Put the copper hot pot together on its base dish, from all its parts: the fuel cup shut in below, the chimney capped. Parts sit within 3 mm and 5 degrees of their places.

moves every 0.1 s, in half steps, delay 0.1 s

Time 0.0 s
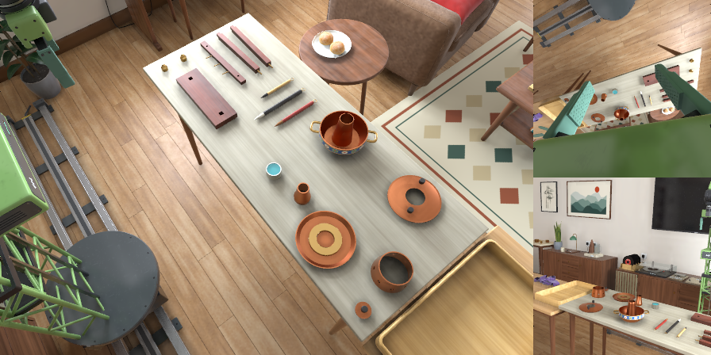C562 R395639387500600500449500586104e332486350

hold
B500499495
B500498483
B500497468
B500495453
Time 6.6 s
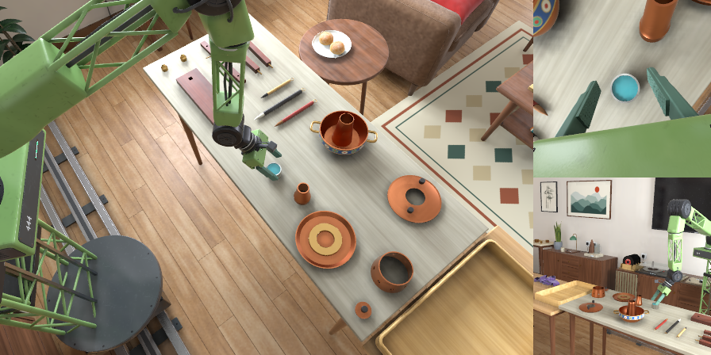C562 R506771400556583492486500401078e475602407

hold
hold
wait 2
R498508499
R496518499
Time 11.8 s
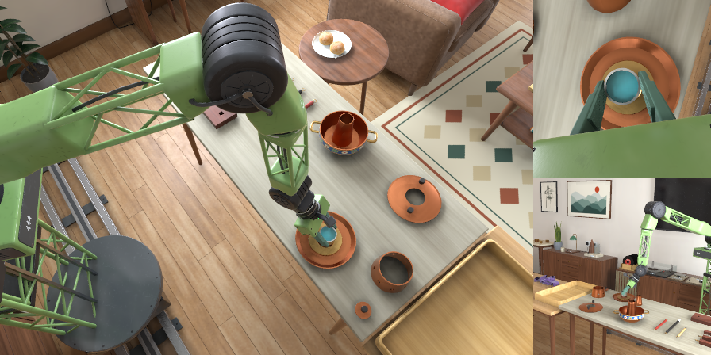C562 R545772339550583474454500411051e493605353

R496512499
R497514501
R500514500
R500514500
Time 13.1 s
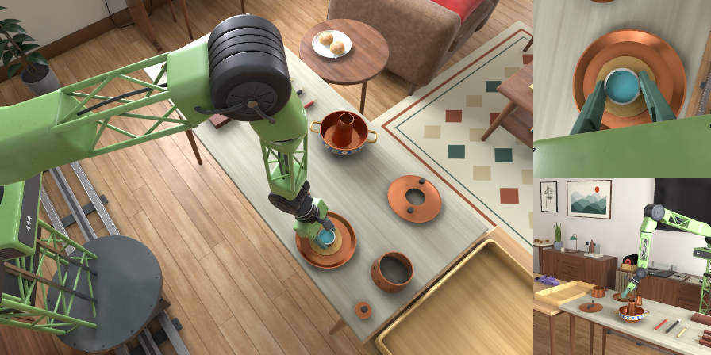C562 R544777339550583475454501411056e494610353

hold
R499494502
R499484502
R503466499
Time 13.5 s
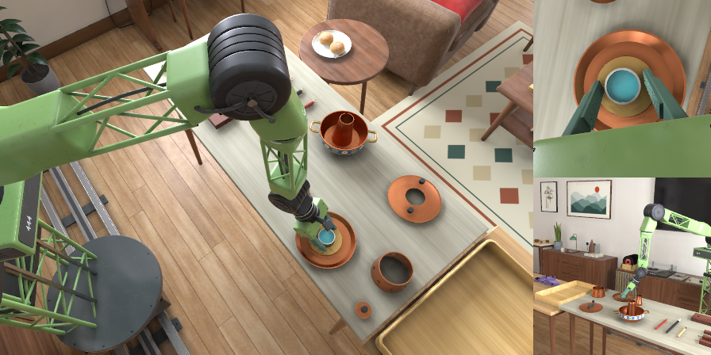C562 R544776339550583475454501411066e494610353

R509450493
R526438482498502499500
R550434470499504497500
R571440461499506497538
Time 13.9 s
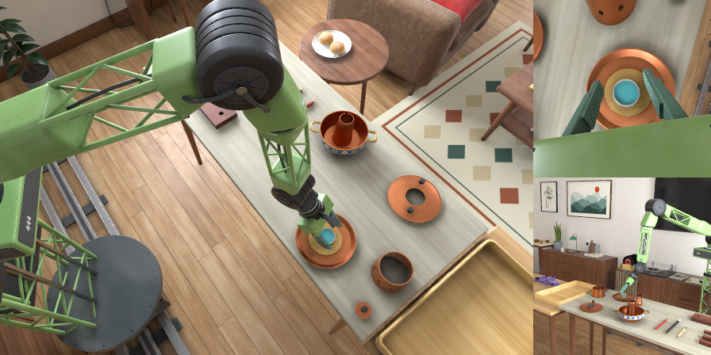C562 R548765337550583474453500412066e491601351

R581446452499506497500
R586454450497506497500
R589460449498506495500
R589468447498506495500
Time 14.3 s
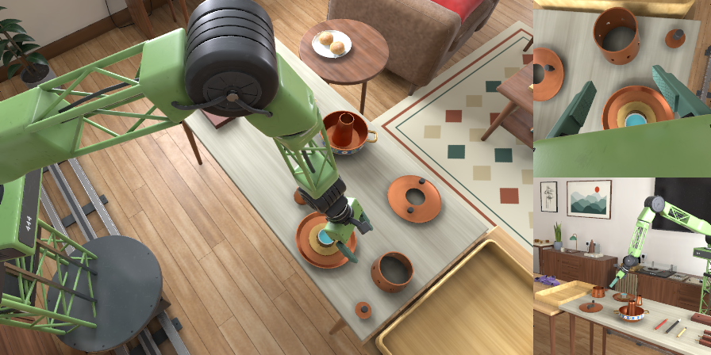C562 R566754327551581471449500414103e490595344

R592476446497506497500
R585490452497506497500
R572506459497504497500
R548526469
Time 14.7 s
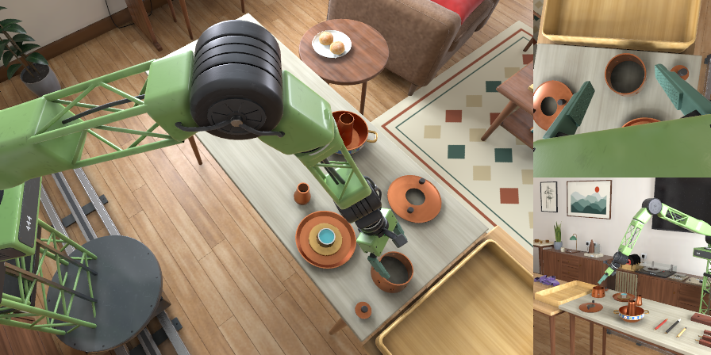C562 R584750316551579467445500416104e492599336

R527540485
R510544497
R502534501
R498520499
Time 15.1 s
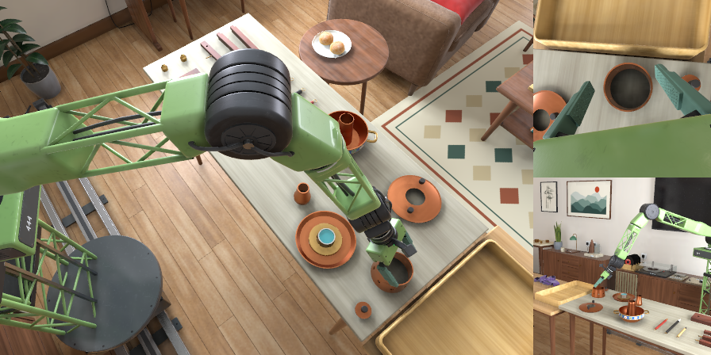C562 R590758313551579466445500416104e495609334

hold
R500502500
hold
hold
hold
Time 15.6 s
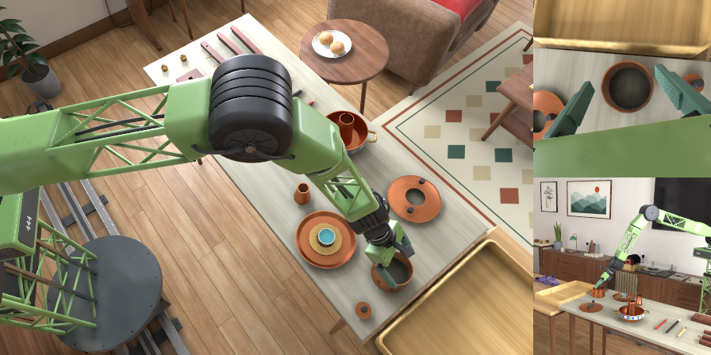C562 R590760313551579466445500416104e496612334

R496508500500502500500
R493516502
R493524502
R497524501
R500522500
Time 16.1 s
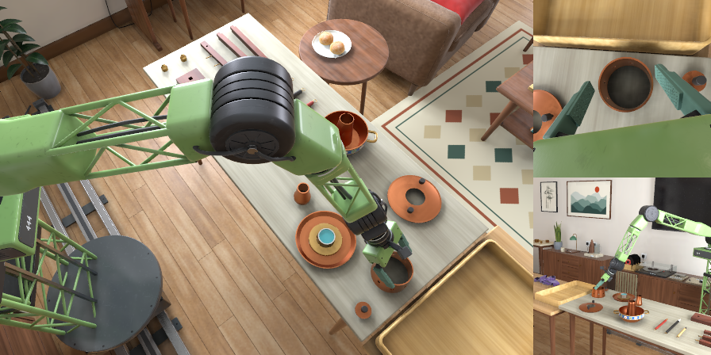C562 R588763313551579466445500417104e496614334

R500516500
R500508500501500498500
R500502500
hold
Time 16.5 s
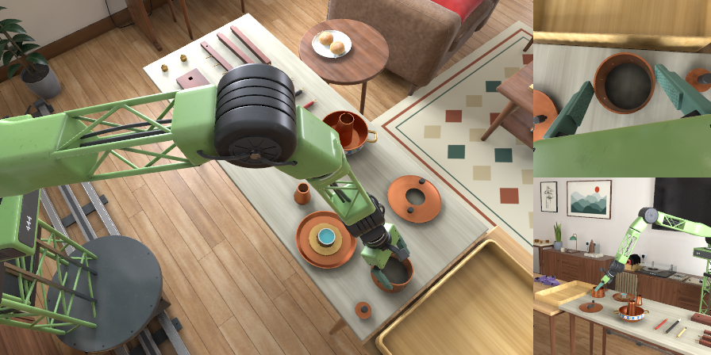C562 R588766313552579466445500417104e497617334

R500498500500500500484
hold
R500500500
hold
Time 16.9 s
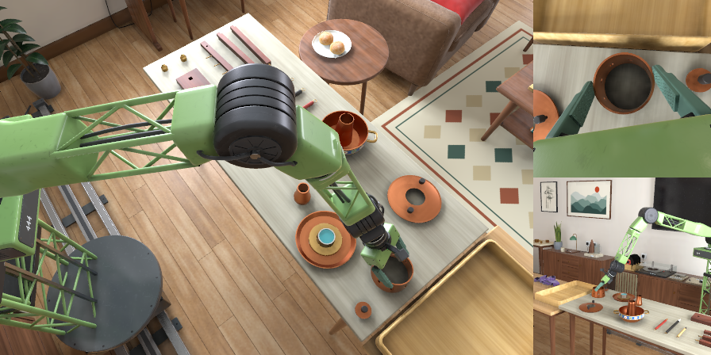C562 R588766313552579466445500417096e497616334

hold
hold
R500500500500500500490
hold
hold
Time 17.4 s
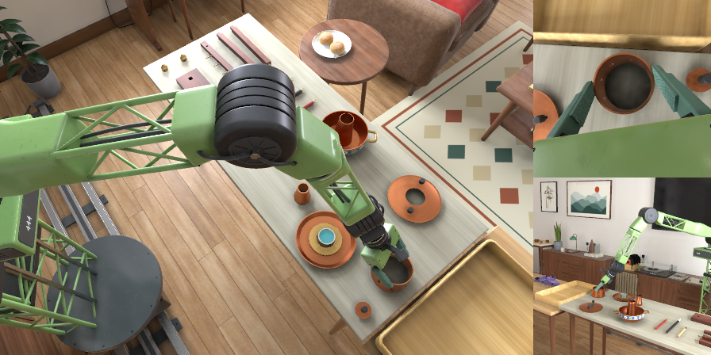C562 R588766313552579466445500417095e497616334

hold
hold
R500494500
R498484499
R492464505
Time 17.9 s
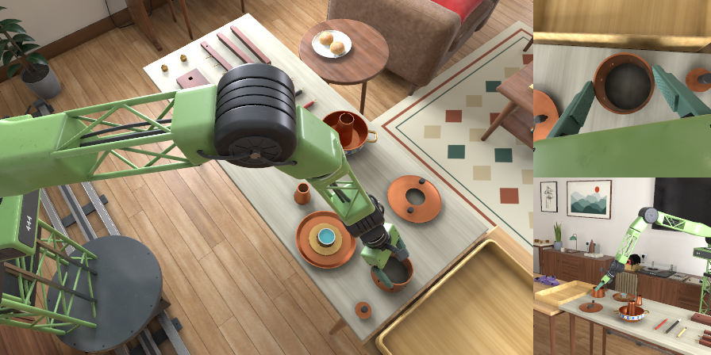C562 R588766313552579466445500417095e497616334

R478446513
R452440531498498499500
R427444544498494499500
R412454554499494502500
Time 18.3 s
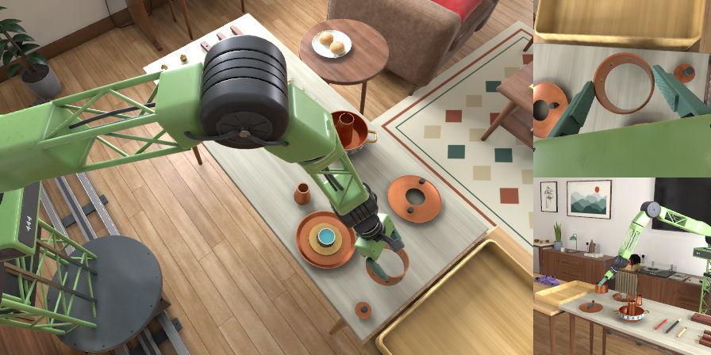C562 R581755317553578466446500416095e494605336

R406464554501494503500
R403474557500494500500
R403482557500494500500
R407494556499494502500
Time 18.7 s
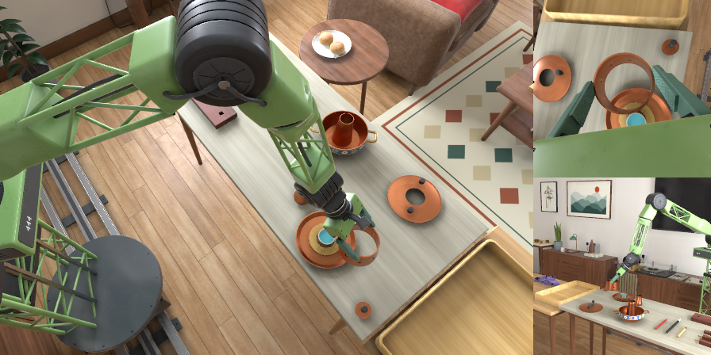C562 R561747329554578469450500413095e488590345

R414506550499494502500
R433522538500496500500
R455534528500496500500
R478534513
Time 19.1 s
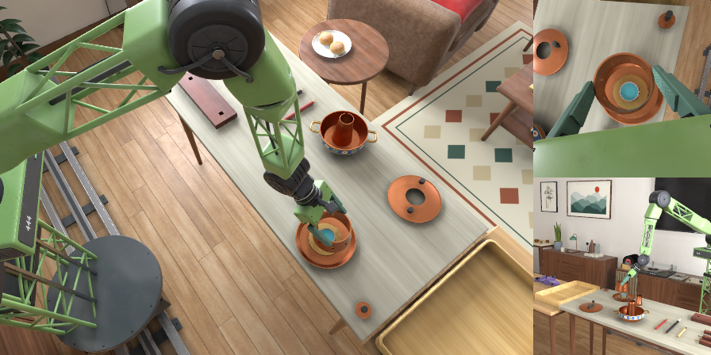C562 R544750339555578471453500412095e485586353

R492524503
R500510500
hold
hold
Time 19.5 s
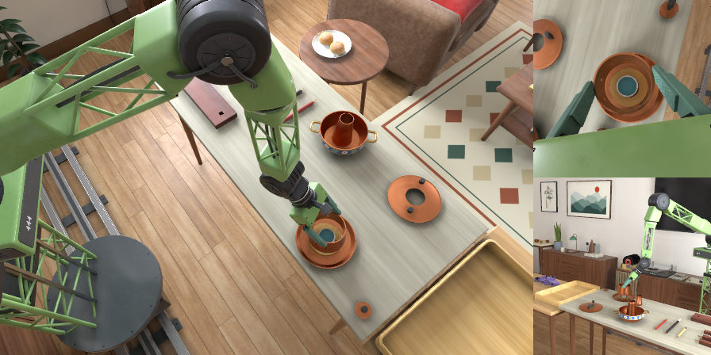C562 R543754340555579472454500411095e487591355

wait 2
R500506500
R500514500
R502526501
R500532500
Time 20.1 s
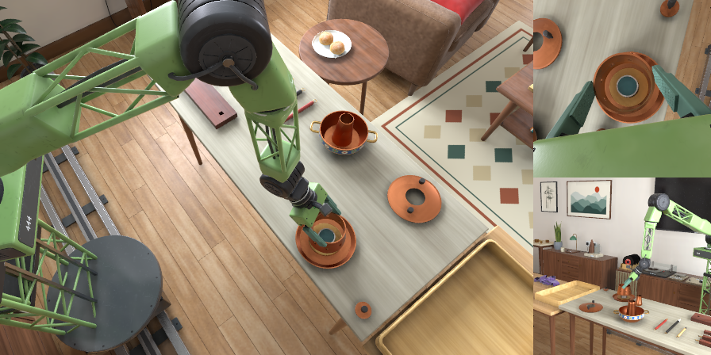C562 R543756340555579472454500411095e487592355

R500532500
R500526500
R500518500
R500512500
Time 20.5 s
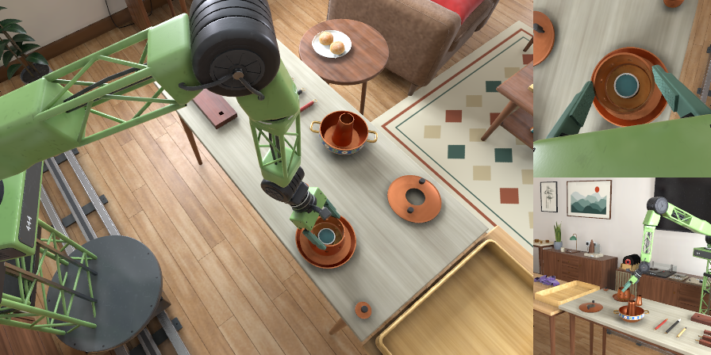C562 R543762340555579472454500411095e490598355

R500510500
R500508500
hold
R500500500502500501500
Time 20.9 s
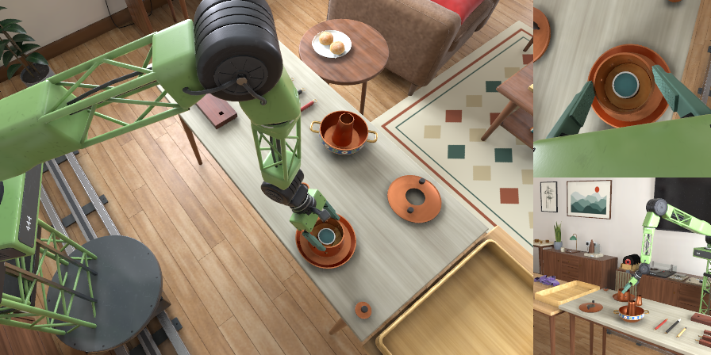C562 R543765340555579472454500411095e491601355

hold
R500500500500500500500
hold
R500500500500500500510
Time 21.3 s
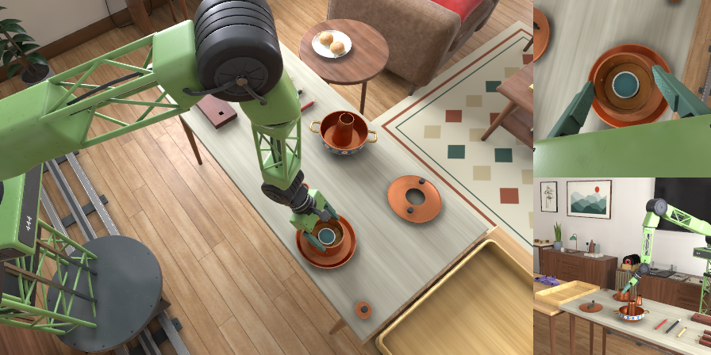C562 R543765340555579472454500411095e491601355

hold
hold
hold
R500498500
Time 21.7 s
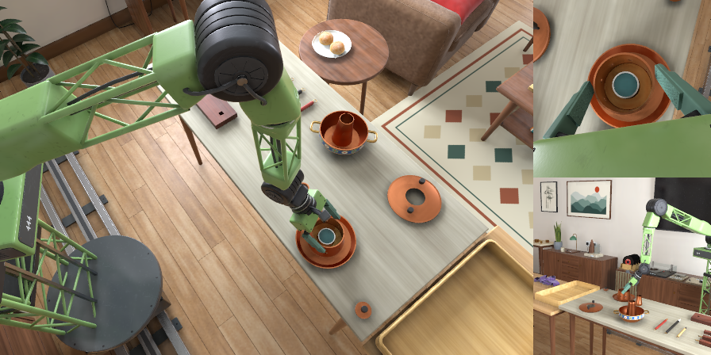C562 R543765340555579472454500411104e491601355

R500488500
R499474502
R503460510
R506452524500498500500
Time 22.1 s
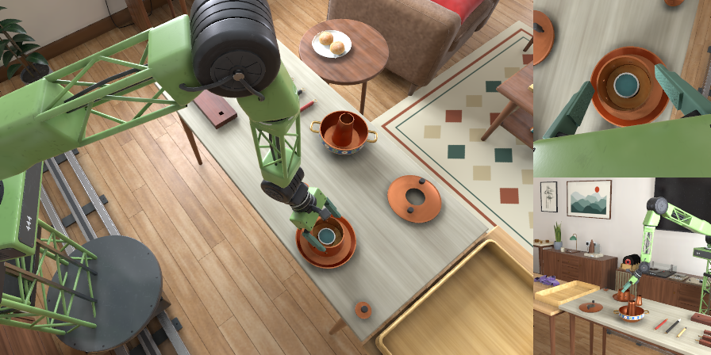C562 R543761340555579472454500411104e490598355

R514448553500492500500
R520450581500488500500
R525456600500488500500
R527460607500486500500
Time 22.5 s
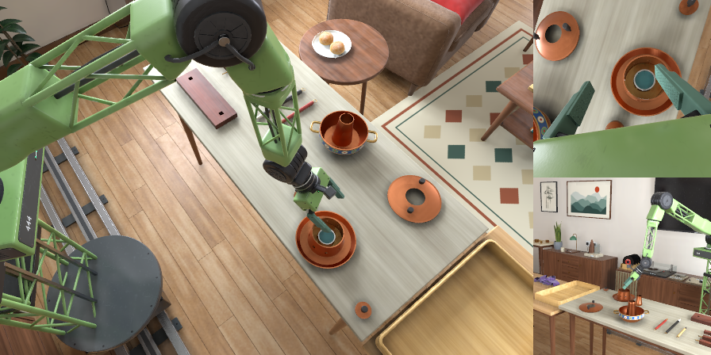C562 R546751353557579475460500409104e485589362

R527466607500486500500
R529468608500486500500
R528472610500486500500
R527474612500486500476
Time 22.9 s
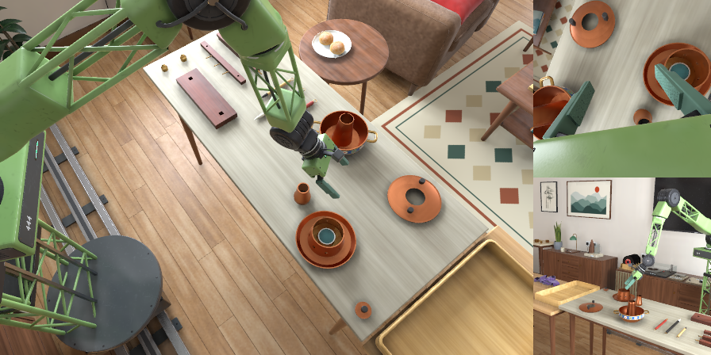C562 R552743377559579481469500405104e479584376

R527478612500488500500
R528480610500488500500
R528482610502488501500
R527486612500488500500
